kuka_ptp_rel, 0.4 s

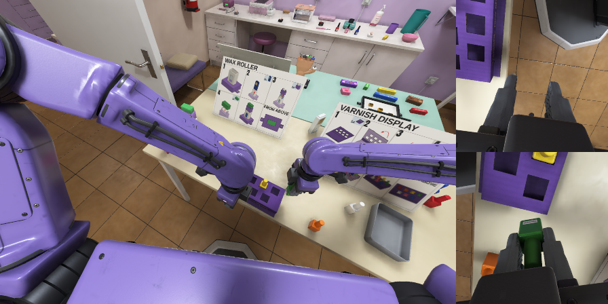R joints 136 50 36 134 -59 -71 -5, 367 -196 908, 0 0 -100, 100 3 0, 27. L joints 145 9 56 130 -34 -54 -13, 288 13 951, 0 0 -100, -92 40 1, 36. Torso joints 733. Base. Head 7 55. Camera 122 8 1438, 57 7 -82, 12 -99 0

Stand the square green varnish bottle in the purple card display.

R: PTP_REL {A1 -7.16, A2 -2.99, A3 9.30, A4 -3.26, A5 1.92, A6 -4.00, A7 -30.49}
R: GRIP(18.0)
L: PTP_REL {A1 0.06, A2 0.07, A3 0.08, A4 -0.03, A5 0.16, A6 -0.17, A7 -0.02}
SET_torso({t1 -0.8})
